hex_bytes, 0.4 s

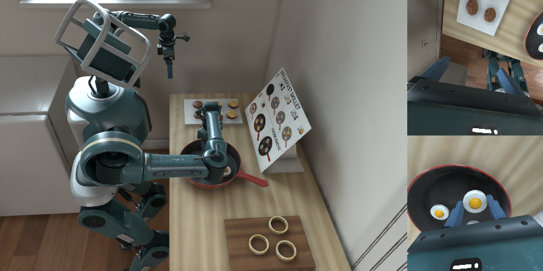R 56 1010 959, 0 100 1, 66 -1 75, 53. L -131 786 1221, 0 100 0, 17 0 -99, 110. Base. Camera 1068, 2 70 71, 100 -3 0

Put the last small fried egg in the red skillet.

7FC7F598480080080089C800800800800800800000800800800
